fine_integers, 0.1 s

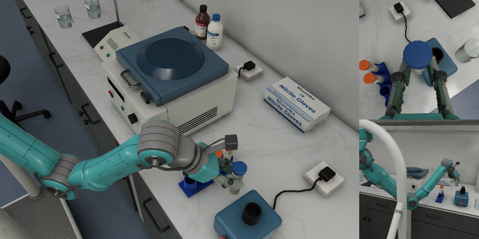R 829 -538 1041, 64 -37 -68, -50 -87 0, 27. Camera 524 -769 1678, 36 54 -76, 83 -56 -1
82890,-53790,104129,26110,-6918,11439,2715

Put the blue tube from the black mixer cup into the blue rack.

81683,-48648,103110,26491,-6214,11567,2430
